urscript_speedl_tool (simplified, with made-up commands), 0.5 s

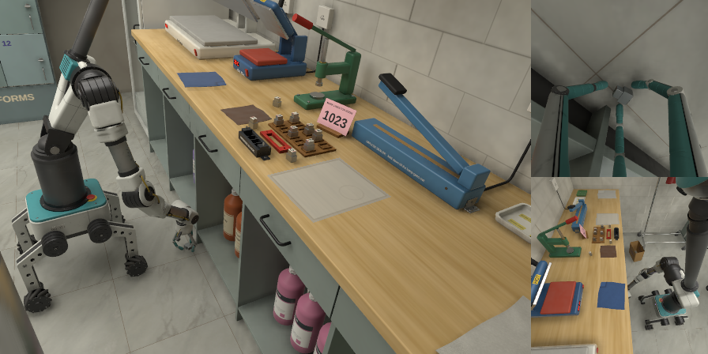R -285 1408 1420, 8 98 17, -75 -5 65, 52, tips 0 -32 200, 28 17 200, -28 16 200. Base. Camera 1424, 5 55 83, 100 -8 0

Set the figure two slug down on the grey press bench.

speedl(in_tool([-0.001, 0.002, 0.003, 0.00, 0.07, 0.00]), a=5)
rq_move(229)
set_thumb([0.000, 0.033, -0.005])
set_index([-0.034, -0.021, -0.007])
set_middle([0.035, -0.021, -0.007])
set_base([0.000, 0.000, 0.000])
